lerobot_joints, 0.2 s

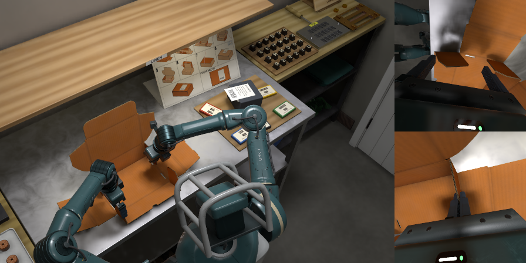R joints 127 29 -117 103 -77 69 -113, 495 -106 47, 32 1 -95, 2 -100 0, 3. L joints 142 34 -126 108 -48 72 -34, 404 129 80, 1 -11 -99, 100 1 1, 110. Torso joints 243. Base. Camera -332 475 1377, 48 -45 -75, -63 -77 7
{"right_j1.pos": 126.7, "right_j2.pos": 28.7, "right_j3.pos": -116.7, "right_j4.pos": 102.7, "right_j5.pos": -77.4, "right_j6.pos": 69.4, "right_j7.pos": -112.8, "right_grip.pos": 2, "left_j1.pos": 141.5, "left_j2.pos": 34.0, "left_j3.pos": -126.3, "left_j4.pos": 108.3, "left_j5.pos": -47.9, "left_j6.pos": 71.8, "left_j7.pos": -34.2, "left_grip.pos": 100, "t1.pos": 243.2, "forward.pos": 0.0, "left.pos": 0.0, "turn_left.pos": 0.0}

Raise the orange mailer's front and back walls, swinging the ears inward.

{"right_j1.pos": 126.0, "right_j2.pos": 28.6, "right_j3.pos": -117.1, "right_j4.pos": 103.1, "right_j5.pos": -77.5, "right_j6.pos": 69.1, "right_j7.pos": -112.7, "right_grip.pos": 3, "left_j1.pos": 138.9, "left_j2.pos": 32.4, "left_j3.pos": -125.6, "left_j4.pos": 102.0, "left_j5.pos": -48.0, "left_j6.pos": 73.9, "left_j7.pos": -37.9, "left_grip.pos": 100, "t1.pos": 242.9, "forward.pos": -0.1, "left.pos": 0.0, "turn_left.pos": 0.0}
